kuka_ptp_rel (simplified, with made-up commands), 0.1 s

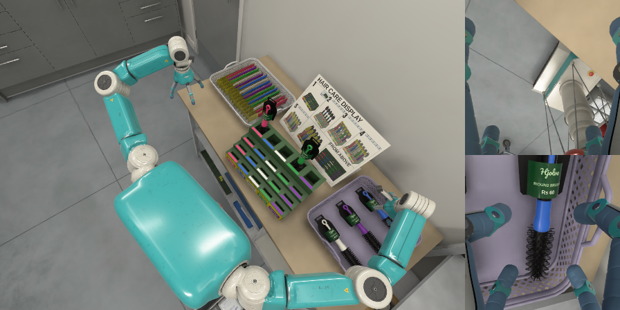R joints 83 65 -61 58 83 -82 63, 641 -478 112, 31 -7 -95, 57 -78 24, 70, tips 0 -42 123, 42 0 123, 0 42 123, -42 0 123. L joints 78 96 -49 101 -71 107 12, 402 457 201, 0 -1 -100, 96 -30 1, 126, tips 0 73 123, 73 0 123, 0 -73 123, -73 0 123. Torso joints 324. Base. Camera 23 -188 981, 34 31 -89, 72 -69 4

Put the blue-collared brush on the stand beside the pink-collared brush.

R: PTP_REL {A1 -0.13, A2 -0.60, A3 -0.03, A4 -1.06, A5 -0.07, A6 0.08, A7 0.83}
R: GRIP(71.0)
L: PTP_REL {A1 0.03, A2 -0.04, A3 0.01, A4 0.01, A5 -0.01, A6 0.03, A7 0.06}
